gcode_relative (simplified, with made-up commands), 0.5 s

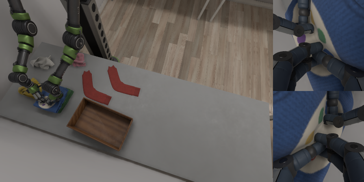R 687 -37 859, 51 57 -64, 43 47 77, 0, tips 0 3 141, 12 2 145, -12 2 145. L 687 20 860, 51 -57 -64, -43 48 -76, 0, tips 0 -1 142, 12 -2 145, -12 1 145. Base. Camera 740 733 1835, -33 -9 -94, -28 96 1

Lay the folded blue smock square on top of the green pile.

T1 G91 G1 X-0.1 Y-0.3 Z19.9 A0.0 B0.0 C0.0 S0.6
T1 M100 (thumb) 0.0 -33.5 13.9
T1 M100 (index) 0.0 31.2 10.0
T1 M100 (middle) 0.0 31.4 10.1
T2 G91 G1 X0.1 Y-0.3 Z19.2 A0.0 B0.0 C0.0 S1.9
T2 M100 (thumb) 0.0 35.7 13.9
T2 M100 (index) 0.0 -30.1 9.0
T2 M100 (middle) 0.0 -33.9 10.3
